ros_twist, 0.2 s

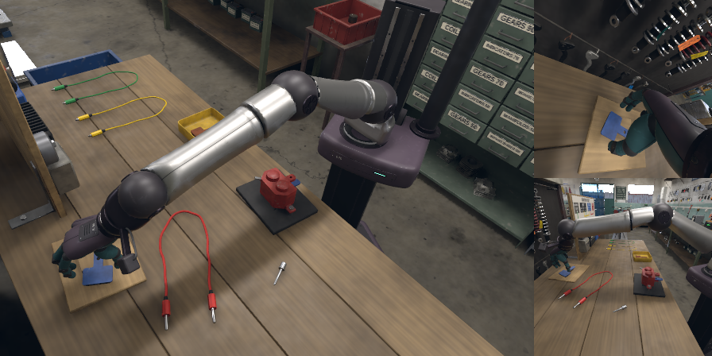R 756 -331 58, -9 -10 -99, 65 -76 2, 69, tips 15 4 124, 24 88 125, 6 89 125, -10 40 66, -21 39 59. Base. Camera 991 100 741, -66 -27 -71, -46 88 9

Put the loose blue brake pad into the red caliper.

twist: {linear: {x: 0.001, y: -0.003, z: 0.000}, angular: {x: 0.00, y: 0.00, z: 0.02}}
gripper: {position: 0.069}
thumb: {thumb_x: 0.000, thumb_y: 0.000, thumb_z: 0.000}
index: {index_x: 0.000, index_y: 0.000, index_z: 0.000}
middle: {middle_x: 0.000, middle_y: 0.000, middle_z: 0.000}
ring: {ring_x: 0.000, ring_y: 0.000, ring_z: 0.000}
little: {little_x: 0.000, little_y: 0.000, little_z: 0.000}
cmd_vel: {linear: {x: 0.000, y: 0.000}, angular: {z: 0.00}}
